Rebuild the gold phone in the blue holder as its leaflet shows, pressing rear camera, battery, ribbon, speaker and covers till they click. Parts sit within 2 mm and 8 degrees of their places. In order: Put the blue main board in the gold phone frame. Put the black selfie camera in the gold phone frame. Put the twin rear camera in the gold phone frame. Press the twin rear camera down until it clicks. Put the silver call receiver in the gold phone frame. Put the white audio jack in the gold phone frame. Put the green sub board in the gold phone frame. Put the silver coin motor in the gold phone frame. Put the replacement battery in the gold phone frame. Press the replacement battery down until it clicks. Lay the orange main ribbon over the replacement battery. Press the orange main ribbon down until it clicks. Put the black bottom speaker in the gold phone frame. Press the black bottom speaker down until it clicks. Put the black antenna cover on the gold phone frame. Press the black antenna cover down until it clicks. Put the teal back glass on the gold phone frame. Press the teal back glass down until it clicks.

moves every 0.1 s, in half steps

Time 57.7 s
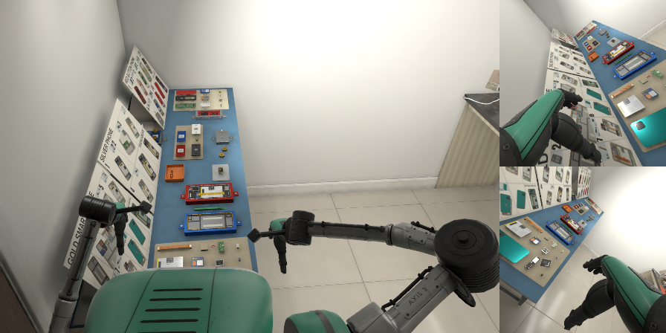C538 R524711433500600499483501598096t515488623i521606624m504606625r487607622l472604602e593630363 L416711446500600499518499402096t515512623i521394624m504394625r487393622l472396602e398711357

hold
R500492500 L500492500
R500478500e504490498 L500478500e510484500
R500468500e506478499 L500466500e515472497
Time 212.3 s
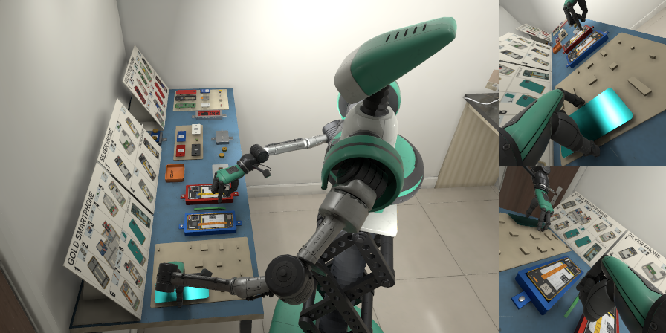C538 R481755532468592478419461457000t521544580i517547624m506544574r490540566l478539559e592718588 L452767442501600499512499401087t515504625i524404627m506400625r490460566l479461560e526692396

R568492565501500506500 Lt500492500i500504499m500509500
R563492559501500506500 Lt500490500i500503498m500511500
R549494545501500506500 Lm500505500
R532496530 Lt500499500i500504499m500504500
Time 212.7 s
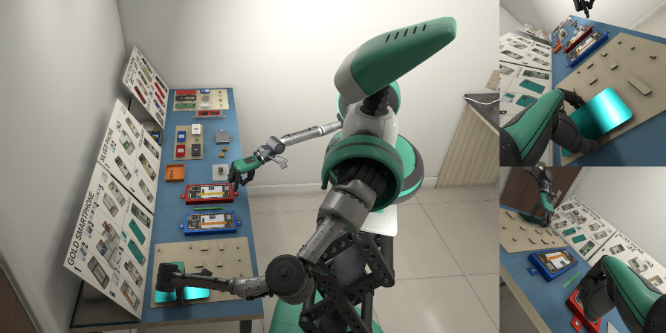C538 R494754545463590478420457457000t521544580i517547624m506544574r490540566l478539559e607709600 L453767442501600499512499401073t515497625i524408626m506409625r490460566l478461560e526692396

R513498515 Lt500501500i500496500m500502500r500500499l501500499
R504500505500500500500 Lr500500498l501500498
R500500500 Lt500497500i500498500m500502500r500500497
Lr500499498l500499498
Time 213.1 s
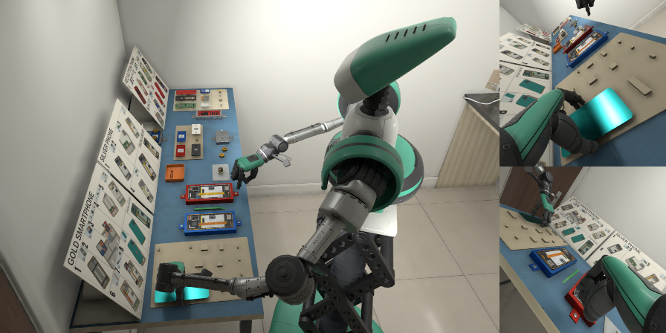C538 R496753547463590478421457457000t521544580i517547624m506544574r490540566l478539559e608706602 L452767442501600499511499401076t516498625i524405626m506409625r490460565l479461558e526692396

hold
Lt499498500r500499499
L500498500m500503500
L500484500
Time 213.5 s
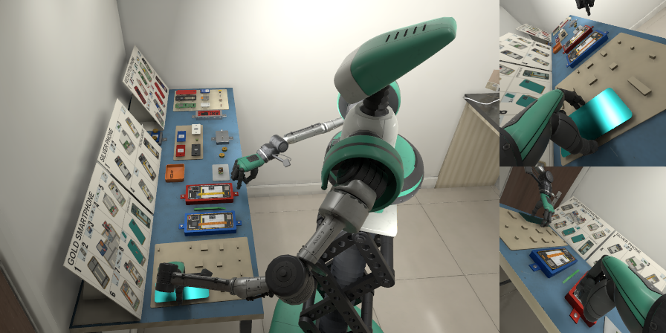C538 R496753547463590478421457457000t521544580i517547624m506544574r490540566l478539559e608706602 L453767442501600499511499401074t515497625i524407626m506409625r490459563l479460557e526692396

L501468506t500498500
L507458533
L516460568
L522476590
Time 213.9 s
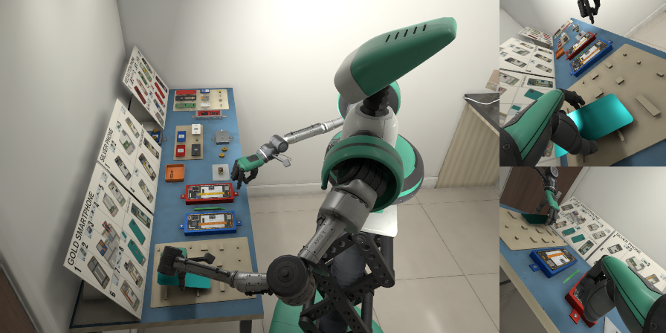C538 R496753547463590478421457457000t521544580i517547624m506544574r490540566l478539559e608706602 L455759452501600499512499401074t515497625i524407626m506410625r490459563l479460557e527689394

L523492601
L524498604503502500500e483512525
L525498605
L524498604
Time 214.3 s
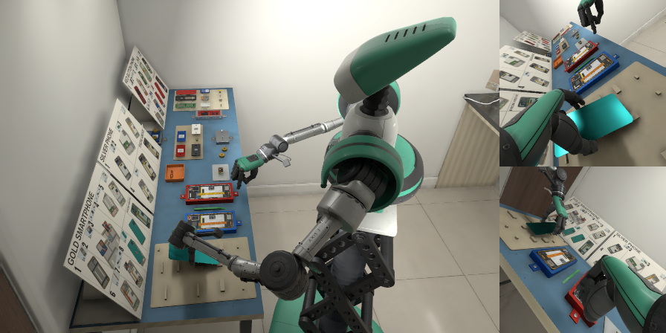C538 R496753547463590478421457457000t521544580i517547624m506544574r490540566l478539559e608706602 L460759474501600500511500401074t515497625i524407626m506410625r490459563l479460557e523692399

L524500604
L524498604500502500500
L526500604
L525498602
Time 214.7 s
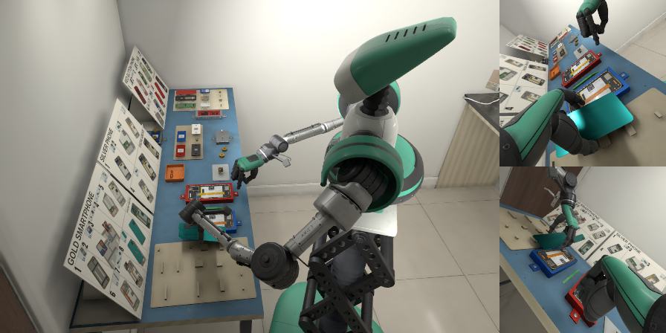C538 R496753547463590478421457457000t521544580i517547624m506544574r490540566l478539559e608706602 L465759497501600499510499400074t515497625i524407626m506410625r490459563l479460557e519697410

L523500598
L518500579
L513504555
L508506532
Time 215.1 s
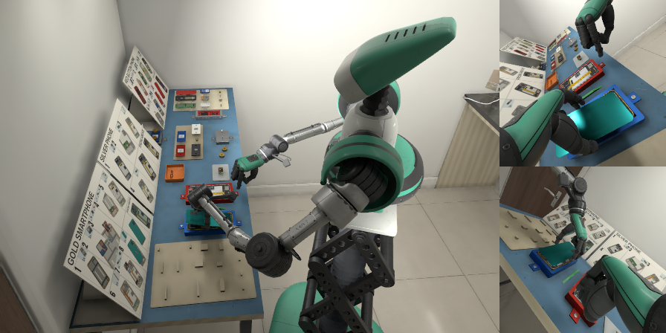C538 R496753547463590478421457457000t521544580i517547624m506544574r490540566l478539559e608706602 L469759513501600500510499400074t515497625i524406626m506410625r490459563l479460557e516700421

L505508514
L500508503
hold
hold
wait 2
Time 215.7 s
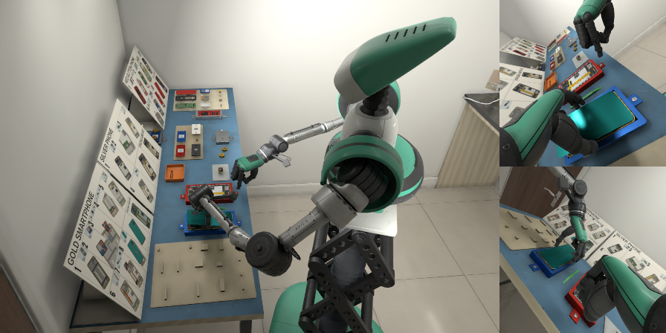C538 R496753547463590478421457457000t521544580i517547624m506544574r490540566l478539559e608706602 L469761514501600500510500400074t515497625i524406626m506410625r490459563l479460557e516701422

L498506499503502490500
L497512498505502476500
L496512499505502476500
L496510499505502484500
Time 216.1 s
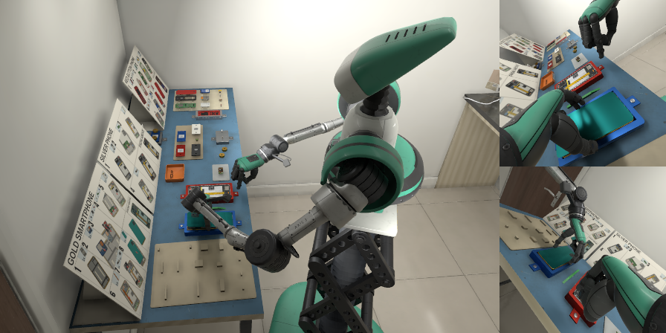C538 R496753547463590478421457457000t521544580i517547624m506544574r490540566l478539559e608706602 L469762513512599502509501400074t515497625i524406626m506410625r490459563l479460557e515702426

L498504499502502491500
L501502498500500497500
hold
hold
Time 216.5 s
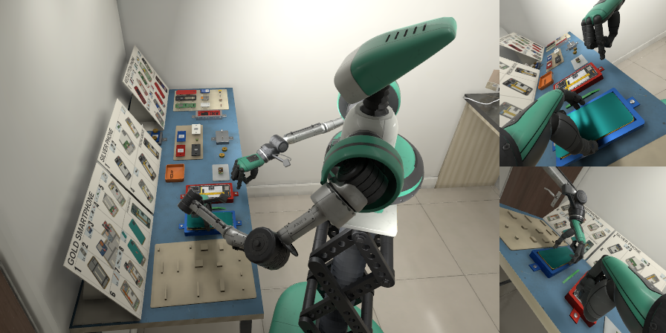C538 R496753547463590478421457457000t521544580i517547624m506544574r490540566l478539559e608706602 L469763513517598504508502400074t515498625i524406626m506410625r490459563l479460557e515702427

Lm500502500
Lt500499500m500501500
Lt500501500m500499500
Lt500502500i500498500
Lt500502500i500497500m500498500
Lt500503500i500496500m500497500
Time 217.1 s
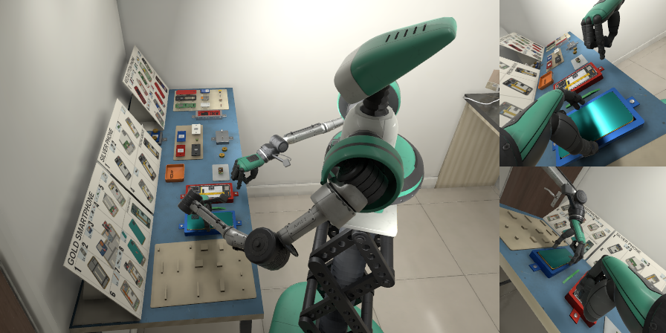C538 R496753547463590478421457457000t521544580i517547624m506544574r490540566l478539559e608706602 L469763513517598504509502400078t515500624i524404626m506409625r490459563l479460557e515702427

Li500499500m500496500
Li500502500
L500498500m500496501
L500484500e492490494
L500464500
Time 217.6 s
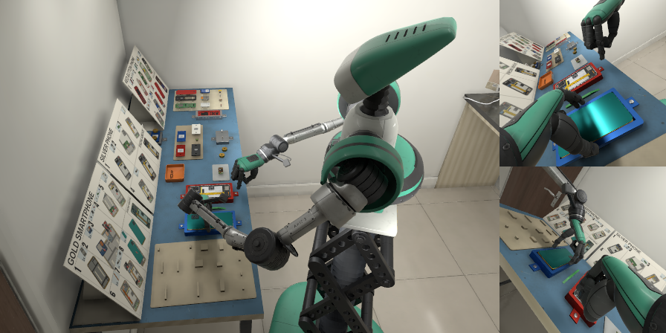C538 R496753547463590478421457457000t521544580i517547624m506544574r490540566l478539559e608707602 L469763513517598504508502400082t515502624i524405626m506405625r490459563l479460557e515701427

L500436497498498503500t500501500i500499500m500499500r500500501l500500501
R498498499 L501416488497494508500r500500502
R490500487500500497500 L508424460498492509500l500500502
R479502471 L512444431498492509500r500500502
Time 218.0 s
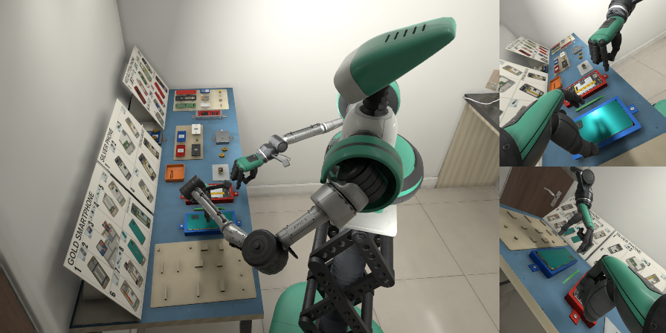C538 R495753546463590478420457457000t521544580i517547624m506544574r490540566l478539559e607708601 L469747510512599503512501401084t515503624i524404626m506403626r490459564l478460558e514696418

R462502448499498494500 L514470410497492508500
R445504430499498489500 L513488401497492508500i500499500r500501501l501501501
R437504421499498489500 L512496399497492508500
R434504419499500489500 L513498404497492508500e547460420
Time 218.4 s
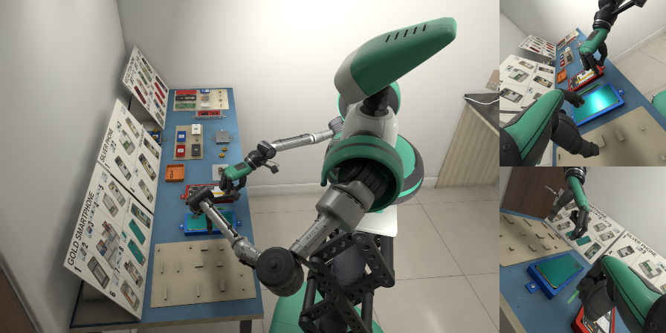C538 R485755532470592477418462456000t521544580i517547624m506544574r490540566l478539559e595717590 L472742489505600501518500402084t515503624i524403626m506403626r490460566l479461560e522690399

R437506418499500489500 L511502423497494508500e538460438
R442510425497498490500 L508506443
R459520448499500494500 L506512469499498502500
R478526473 L501516488
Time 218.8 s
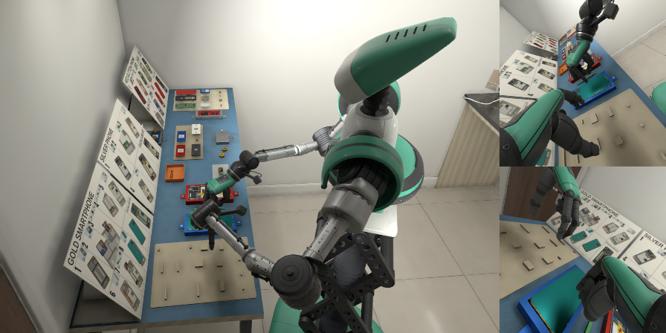C538 R473757517477594476416468456000t521544580i517547624m506544574r490540566l478539559e579721577 L473744476501600500522499402085t515503624i524403626m506403626r490460566l479461560e529684389

R493524490
R500518500
hold
hold
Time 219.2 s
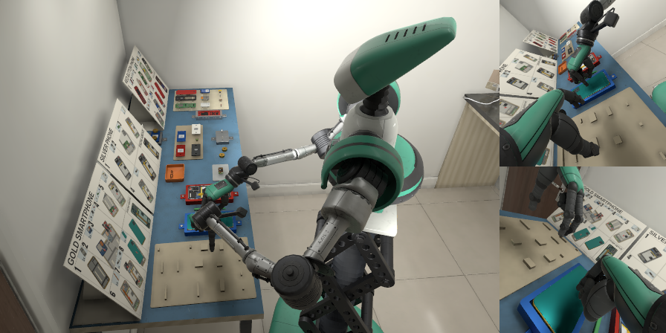C538 R472761515476594476416468456000t521544580i517547624m506544574r490540566l478539559e579721575 L473745476501600499522499402085t515503624i524403626m506403626r490460566l479461560e529684389

R500500500
hold
L500500500
hold
R500500500
R500506500
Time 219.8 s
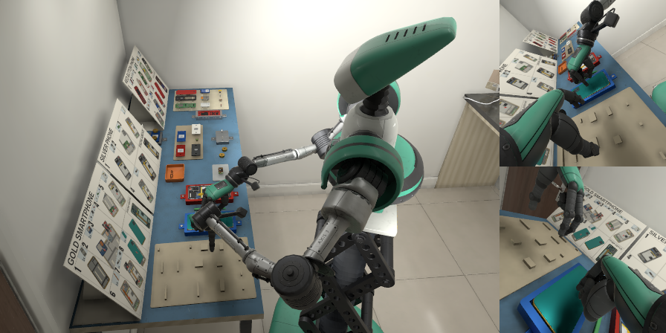C538 R472762515476594476416468456000t521544580i517547624m506544574r490540566l478539559e579721575 L473745476501600499522499402085t515503624i524403626m506403626r490460566l479461560e529684389

R501514498
R501518498
R500520500i500501500
R502526501
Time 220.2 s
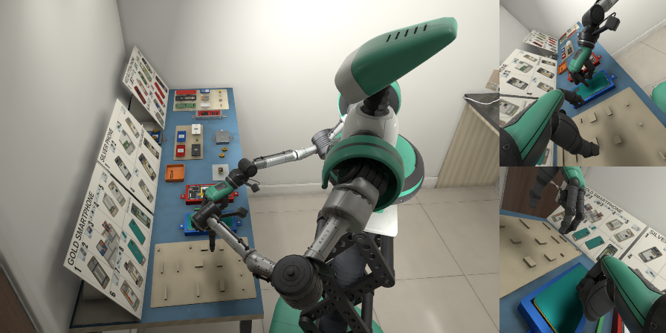C538 R471763515475594475416466457000t521544580i517546624m506544574r490540566l478539559e579722574 L474745476501600499522499402085t515503624i524403626m506403626r490460566l479461560e529684389

R502532501
R502534501i500501500
hold
Ri499504502
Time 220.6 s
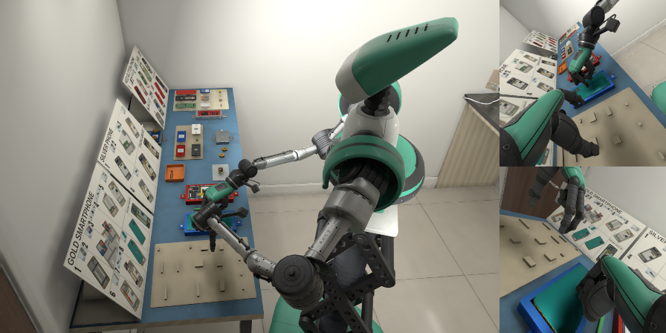C538 R471763515474593475417465457000t521543580i518545623m506544574r490540566l478539559e578722574 L474745476501600499522499402085t515503624i524403626m506403626r490460566l479461560e529684389

Ri499505502
R504518501i499504501
R503502502i499505502
R500480500
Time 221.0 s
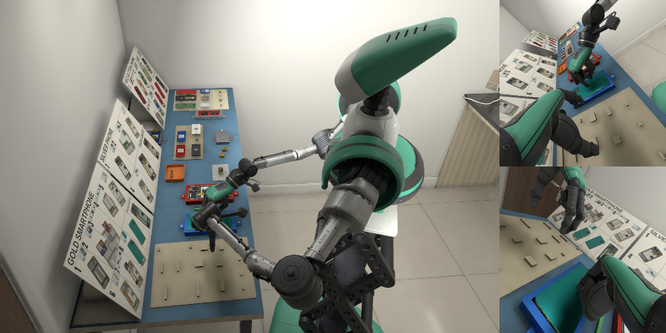C538 R472763515476594475416467456000t521544580i517549625m506544574r490540566l478539559e579722574 L474745476501600499522499402085t515503624i524403626m506403626r490460566l479461560e529684389

R500462500i499504501
R502468501i500499500
Ri500498499
Ri501497499
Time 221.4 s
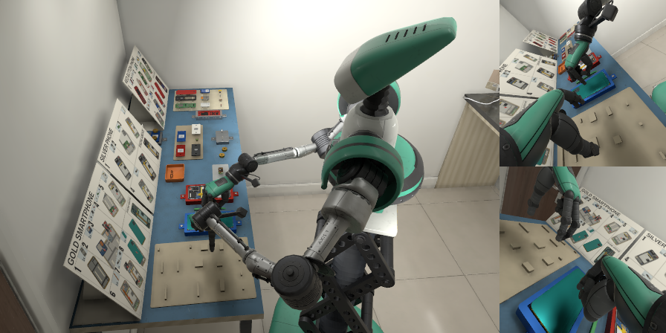C538 R472758515476594476416468456000t521544580i517549625m506544574r490540566l478539559e579721575 L474745476501600499522499402085t515503624i524403626m506403626r490460566l479461560e529684389

hold
R498500499
hold
R503498502
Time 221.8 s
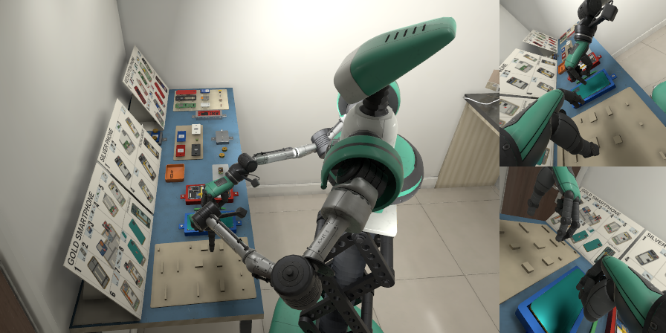C538 R472758515476594476416468456000t521544580i518548624m506544574r490540566l478539559e579721575 L473745476501600499522499402085t515503624i524403626m506403626r490460566l479461560e529684389

R517496521500500503500
R533494543501500506500
R548492562501500508500
R556490571501500508500
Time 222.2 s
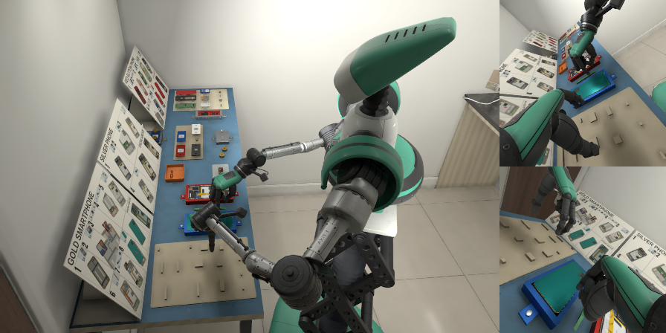C538 R480756526472593477418464456000t521544580i518548624m506544574r490540566l478539559e587720582 L473745476501600499522499402085t515503624i524403626m506403626r490460566l479461560e529684389

R560490573501500508500
R558490572501502508500
R553490569501502508500
R548492562501500508500
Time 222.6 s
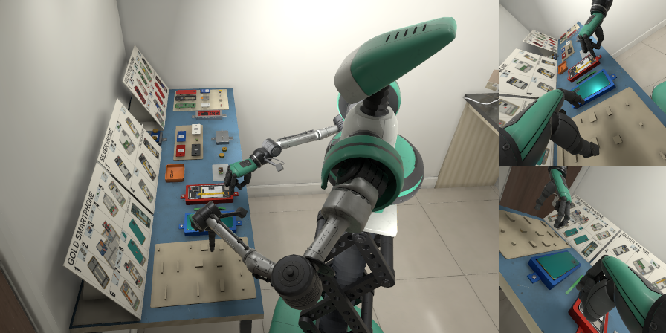C538 R491754541465591478420459457000t521544580i518548624m506544574r490540566l478539559e602713596 L473745476501600499522499402085t515503624i524403626m506403626r490460566l479461560e529684389

R536494548501500506500
R526496532500500503500
R513498515500500503500
hold
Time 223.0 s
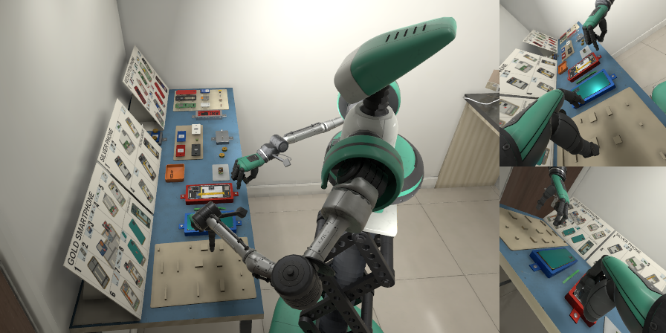C538 R496753547463590478421457457000t521544580i518548624m506544574r490540566l478539559e608706602 L473745476501600499522499402085t515503624i524403626m506403626r490460566l479461560e529684389

R498500499
hold
hold
hold
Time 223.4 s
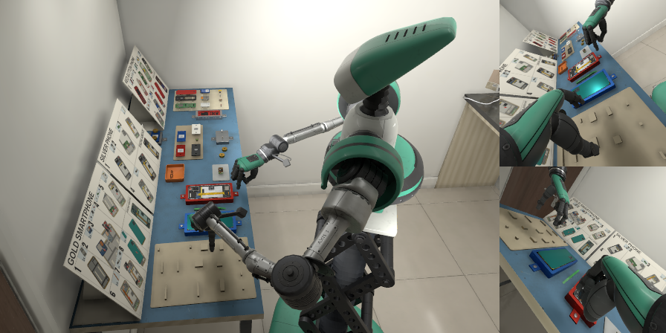C538 R496753547463590478421457457000t521544580i518548624m506544574r490540566l478539559e608706602 L473745476501600499522499402085t515503624i524403626m506403626r490460566l479461560e529684389

hold
hold
hold
hold
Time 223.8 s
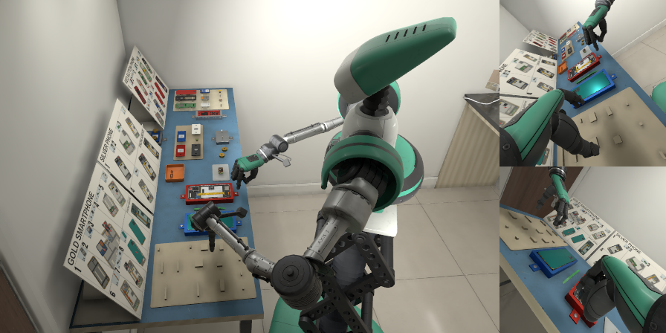C538 R496753547463590478421457457000t521544580i518548624m506544574r490540566l478539559e608706602 L473745476501600499522499402085t515503624i524403626m506403626r490460566l479461560e529684389

hold
